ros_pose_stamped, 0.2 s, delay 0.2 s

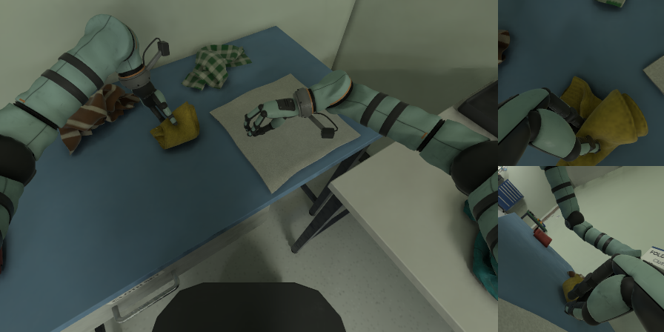R 518 -10 866, -11 60 -79, -13 78 61, 3, tips 13 31 104, 18 46 106, 3 48 105. L 560 195 851, -53 -58 -61, -41 -45 79, 5, tips 13 -25 106, 18 -42 105, 4 -43 104. Base. Head 0 48. Camera 171 0 1292, 51 0 -86, 0 -100 0
right_pose: {position: {x: 0.5176, y: -0.0102, z: 0.8663}, orientation: {x: 0.079, y: -0.943, z: -0.323, w: 0.031}}
right_gripper: {position: 0.0035}
right_thumb: {thumb_x: 0.0129, thumb_y: 0.0307, thumb_z: 0.1043}
right_index: {index_x: 0.0178, index_y: 0.0456, index_z: 0.1064}
right_middle: {middle_x: 0.0030, middle_y: 0.0480, middle_z: 0.1055}
left_pose: {position: {x: 0.5600, y: 0.1947, z: 0.8512}, orientation: {x: 0.836, y: -0.325, z: -0.159, w: 0.411}}
left_gripper: {position: 0.0047}
left_thumb: {thumb_x: 0.0134, thumb_y: -0.0252, thumb_z: 0.1055}
left_index: {index_x: 0.0181, index_y: -0.0418, index_z: 0.1054}
left_middle: {middle_x: 0.0041, middle_y: -0.0431, middle_z: 0.1043}
base: {forward: 0.0000, left: 0.0000, turn_left: 0.000}
head: {pan: 0.000, tilt: 0.839}

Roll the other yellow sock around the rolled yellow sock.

right_pose: {position: {x: 0.5177, y: -0.0104, z: 0.8661}, orientation: {x: 0.079, y: -0.943, z: -0.323, w: 0.031}}
right_gripper: {position: 0.0037}
right_thumb: {thumb_x: 0.0131, thumb_y: 0.0308, thumb_z: 0.1044}
right_index: {index_x: 0.0175, index_y: 0.0496, index_z: 0.1063}
right_middle: {middle_x: 0.0021, middle_y: 0.0477, middle_z: 0.1057}
left_pose: {position: {x: 0.5680, y: 0.2046, z: 0.8347}, orientation: {x: 0.814, y: -0.299, z: -0.172, w: 0.467}}
left_gripper: {position: 0.0000}
left_thumb: {thumb_x: 0.0190, thumb_y: -0.0694, thumb_z: 0.0802}
left_index: {index_x: 0.0138, index_y: -0.0138, index_z: 0.0880}
left_middle: {middle_x: 0.0042, middle_y: -0.0311, middle_z: 0.0972}
base: {forward: 0.0000, left: -0.0001, turn_left: 0.000}
